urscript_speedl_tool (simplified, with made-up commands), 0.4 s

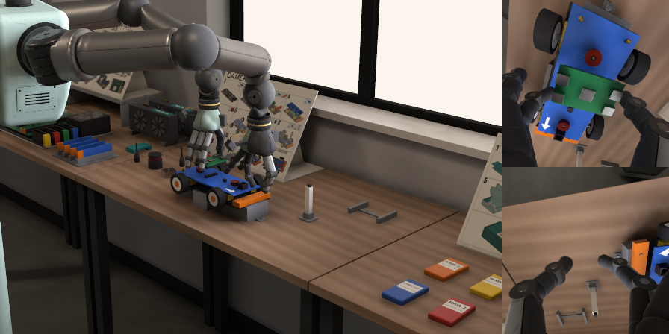R 19 695 1870, 0 100 0, -62 0 78, 32, tips 0 -25 145, 23 103 129, 0 24 147, -23 103 129. L -116 716 2142, 0 100 -1, 49 1 87, 80, tips 0 52 145, 23 -78 145, 0 -46 146, -23 -78 145. Base. Camera 1623, 0 33 94, 100 0 0

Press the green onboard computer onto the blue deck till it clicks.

right: speedl(in_tool([-0.001, 0.001, 0.000, 0.00, 0.00, 0.00]), a=5)
right: rq_move(192)
right: set_thumb([0.000, 0.000, 0.000])
right: set_index([0.000, 0.000, 0.000])
right: set_middle([0.000, 0.000, 0.000])
right: set_ring([0.000, 0.000, 0.000])
left: speedl(in_tool([-0.006, -0.017, 0.036, 0.00, 0.00, 0.00]), a=5)
left: rq_move(124)
left: set_thumb([0.000, 0.000, 0.000])
left: set_index([0.000, 0.000, 0.000])
left: set_middle([0.000, 0.000, 0.000])
left: set_ring([0.000, 0.000, 0.000])
set_base([0.000, 0.000, 0.000])
